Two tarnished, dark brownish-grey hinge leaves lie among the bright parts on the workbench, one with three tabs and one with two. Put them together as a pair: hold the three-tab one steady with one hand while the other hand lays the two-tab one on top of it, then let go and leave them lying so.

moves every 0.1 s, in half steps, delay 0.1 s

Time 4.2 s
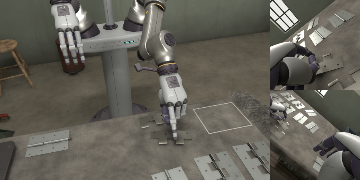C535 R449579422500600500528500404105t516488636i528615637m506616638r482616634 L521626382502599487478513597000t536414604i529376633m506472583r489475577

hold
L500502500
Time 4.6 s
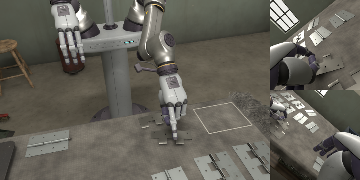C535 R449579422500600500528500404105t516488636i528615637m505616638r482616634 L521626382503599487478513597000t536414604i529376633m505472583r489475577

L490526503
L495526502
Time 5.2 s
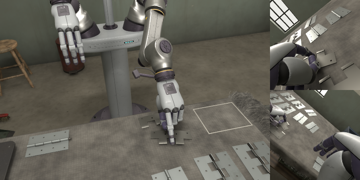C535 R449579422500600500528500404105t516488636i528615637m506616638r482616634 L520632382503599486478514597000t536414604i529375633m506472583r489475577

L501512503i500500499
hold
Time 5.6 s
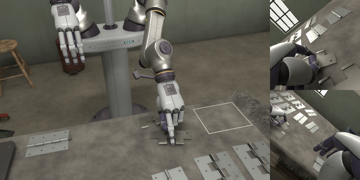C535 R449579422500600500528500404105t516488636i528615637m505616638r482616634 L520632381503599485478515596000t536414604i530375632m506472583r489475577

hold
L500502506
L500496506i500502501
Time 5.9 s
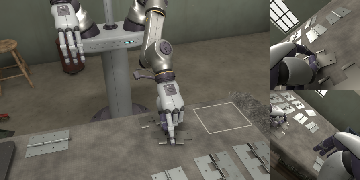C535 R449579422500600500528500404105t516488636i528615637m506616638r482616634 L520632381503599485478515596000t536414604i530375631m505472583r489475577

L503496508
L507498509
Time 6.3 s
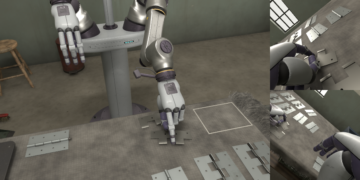C535 R449579422500600500528500404105t516488636i528615637m506616638r482616634 L521631383503599486478514597000t536414604i529376632m505472583r489475577

L522502510
L528502511500500500500i500502502
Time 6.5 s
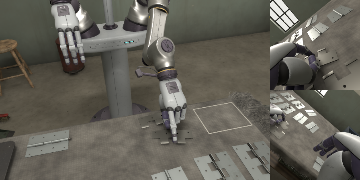C535 R449579422500600500528500404105t516488636i528615637m506616638r482616634 L522631384503599486478514597000t536414604i529376632m505472583r489475577

L532502512
L528502511i500501501
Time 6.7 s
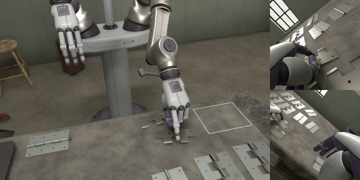C535 R449579422500600500528500404105t516488636i528615637m505616638r482616634 L526631385503599486478514597000t536414604i529376633m506472583r489475577

L530502511i500499500
L529502513i500502501
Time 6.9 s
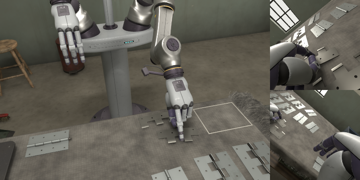C535 R449579422500600500528500404105t516488636i528615637m505616638r482616634 L529631386503599486479514597000t536414604i529376633m505472583r489475577

L529502515i500502501
L530500516i499506502
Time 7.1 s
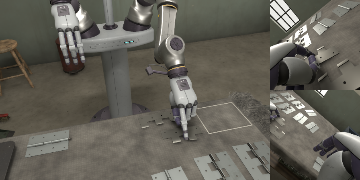C535 R449579422500600500528500404105t516488636i528615637m505616638r482616634 L532631387503599486479514597000t536414604i530375633m505472583r489475577

L529502515i500504501
L527502514
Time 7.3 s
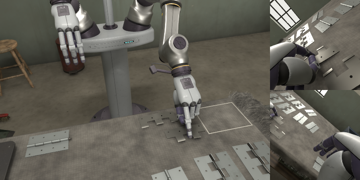C535 R449579422500600500528500404105t516488636i528615637m505616638r482616634 L535631388503599486478514597000t536414604i529377634m505472583r489475577

L528502517i500499499
L527502519
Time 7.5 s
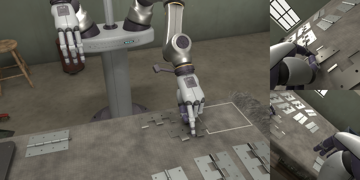C535 R449579422500600500528500404105t516488636i528615637m506616638r482616634 L538631390503599486479514597000t536414604i529377633m505472583r489475577

L525502520
L525500520
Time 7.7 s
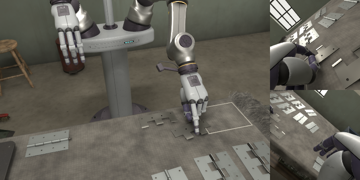C535 R449579422500600500528500404105t516488636i528615637m506616638r482616634 L541631392503599486478514597000t536414604i529375632m505472583r489475577

L524502522
L522502521
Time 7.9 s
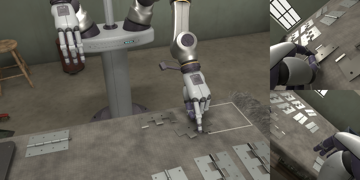C535 R449579422500600500528500404105t516488636i528615637m505616638r482616634 L544631394503599486478514597000t536414604i529375632m506472583r489475577

L523502524
L521500525i500502501
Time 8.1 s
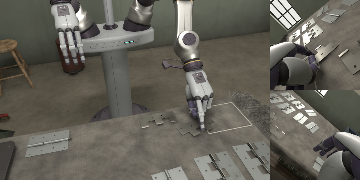C535 R449579422500600500528500404105t516488636i528615637m505616638r482616634 L546632396503599486478514597000t536414604i530375632m506472583r489475577

L520500527
L516500525
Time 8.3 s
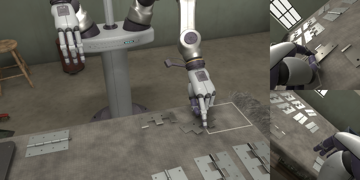C535 R449579422500600500528500404105t516488636i528615637m505616638r482616634 L549631398503599486478514597000t536414604i529375632m505472583r489475577

L517502528i500502501
L513502528
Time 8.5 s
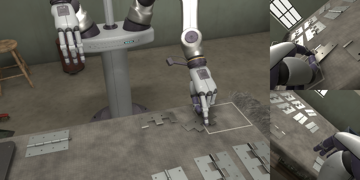C535 R449579422500600500528500404105t516488636i528615637m505616638r482616634 L551631402503599486478514597000t536414604i529375632m505472583r489475577

L510500525
L507502520i500502501
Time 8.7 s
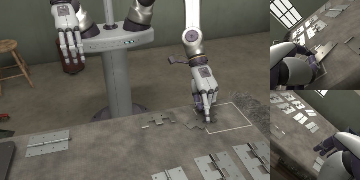C535 R449579422500600500528500404105t516488636i528615637m505616638r482616634 L552631404503599486478514597000t536414604i529376633m505472583r489475577

L503500508
L499496497
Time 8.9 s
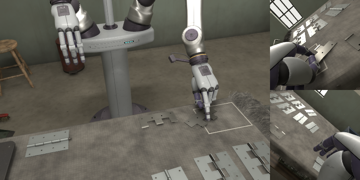C535 R449579422500600500528500404105t516488636i528615637m506616638r482616634 L553631406503599486478514597000t536414604i529375633m506472583r489475577

L498488495
L498480495
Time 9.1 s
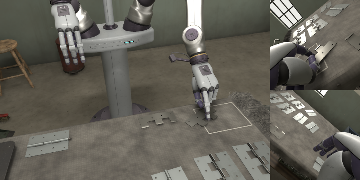C535 R449579422500600500528500404105t516488636i528615637m505616638r482616634 L553631405503599486478514597000t536414604i529377633m505472583r489475577

L499466497i500499500
L500460500i500499499
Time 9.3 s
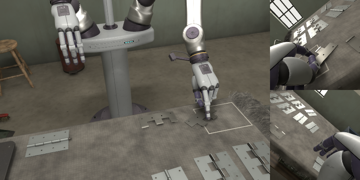C535 R449579422500600500528500404105t516488636i528615637m506616638r482616634 L552628405503599486478514597000t536414604i529377633m505472583r489475577

L500464500
L500478500
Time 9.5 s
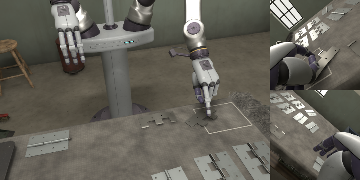C535 R449579422500600500528500404105t516488636i528615637m506616638r482616634 L553624405503599486478514597000t536414604i529376633m506472583r489475577

L500488500
hold
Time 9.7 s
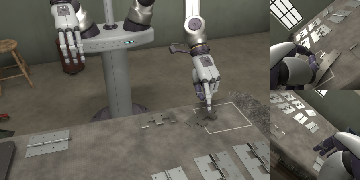C535 R449579422500600500528500404105t516488636i528615637m506616638r482616634 L552622405503599486478514597000t536414604i529376632m506472583r489475577

hold
hold
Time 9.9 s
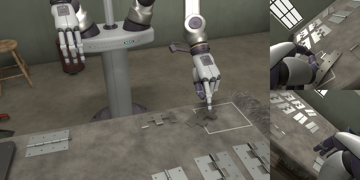C535 R449579422500600500528500404105t516488636i528615637m506616638r482616634 L552621405503599486478514597000t536414604i529376632m505472583r489475577

Rt506503501i500503499m500501500
Rt537526501i502514494m500509499r500504499
Rt562559487i503530483m500525494r499513495
